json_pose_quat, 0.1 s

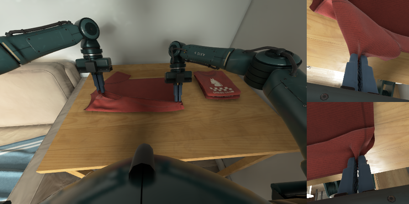R 472 -142 67, -55 -1 -83, 1 -100 1, 4. L 481 185 133, -36 0 -93, 1 -100 0, 4. Base. Head -4 47. Camera 109 -5 441, 68 -5 -73, -7 -100 0
{"right": {"position": [0.472, -0.142, 0.067], "rotation": [0.004, 0.957, 0.005, -0.289], "gripper": 0.004}, "left": {"position": [0.481, 0.185, 0.133], "rotation": [0.001, -0.983, -0.003, 0.185], "gripper": 0.004}, "base": [0.000, 0.000, 0.000], "head": [-0.068, 0.818]}

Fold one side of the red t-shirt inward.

{"right": {"position": [0.462, -0.142, 0.070], "rotation": [0.004, 0.956, 0.005, -0.294], "gripper": 0.007}, "left": {"position": [0.461, 0.185, 0.145], "rotation": [-0.003, -0.979, -0.002, 0.202], "gripper": 0.000}}
